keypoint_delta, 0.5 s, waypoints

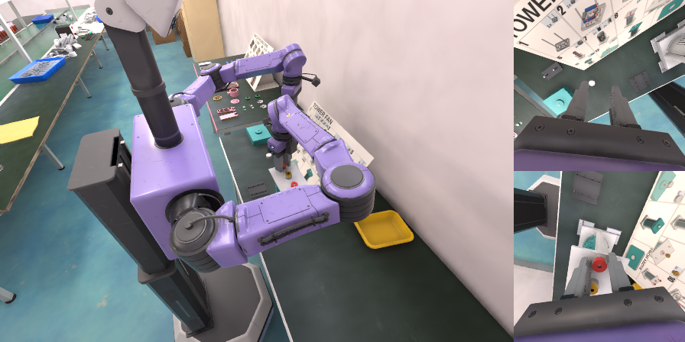R 50 582 632, 0 100 0, 72 0 69, 31. L 102 530 884, 0 100 -1, -44 -1 -90, 35. Base. Camera 812, -5 69 72, 100 7 0

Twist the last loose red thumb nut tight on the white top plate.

R501500500553499488444499512 L500500500
